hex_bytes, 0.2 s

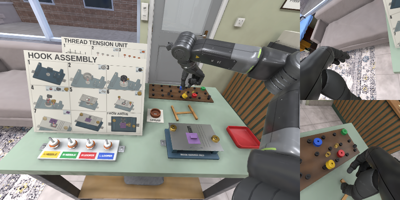R 208 295 472, -1 100 -1, 88 1 47, 12, tips 15 27 124, 15 66 125, 7 44 74, -10 40 66, -22 40 59. L -489 103 36, 0 100 0, 48 0 -88, 96, tips 15 12 123, 21 -106 124, 4 -106 125, -13 -107 122, -28 -104 102. Base. Head -29 32. Camera 415, 5 64 76, 100 -8 0

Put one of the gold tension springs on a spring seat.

9519F19467F67F19DADED8008008008008008008008008008008008008008008008047FE7FF800800800000800800800800800800800800800800800800800800800800800800800800
